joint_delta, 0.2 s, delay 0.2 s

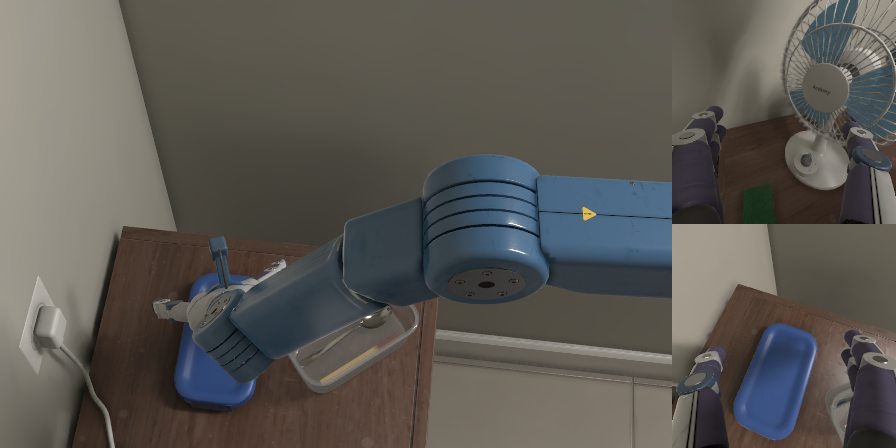R joints 102 -5 66 120 40 31, 678 -310 95, 23 -55 -80, -92 -39 0, 126, tips 0 -75 146, 12 74 147, -12 74 147. L joints 128 58 136 -54 58 53, 518 233 255, 89 -39 -24, -40 -92 -1, 126, tips 0 75 145, 12 -74 147, -12 -74 147. Torso joints 830. Camera 491 224 1304, 5 -47 -88, -99 -11 1

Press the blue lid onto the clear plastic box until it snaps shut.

R487500488495501506500t500500500i500500500m500500500 L500499500500500500500
